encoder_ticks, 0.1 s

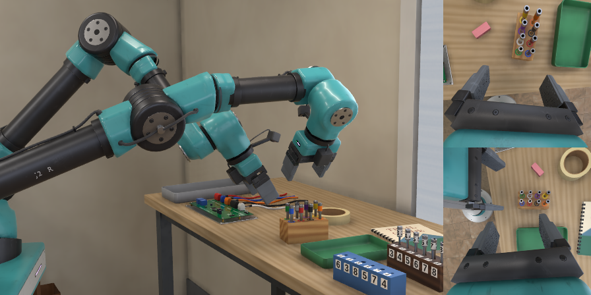R joints -14 67 27 15 95 87, 789 -33 191, -21 53 -82, 94 35 -1, 75. L joints -20 42 107 -79 32 93, 710 51 126, 51 8 -86, 15 -99 0, 94. Camera 456 -1365 450, 11 98 -15, 99 -11 -2
1885,2806,2350,2223,3132,3032,75,1816,2524,3266,1148,2413,3112,94

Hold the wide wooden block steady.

1887,2820,2368,2265,3050,3089,75,1822,2546,3276,1043,2417,3224,94
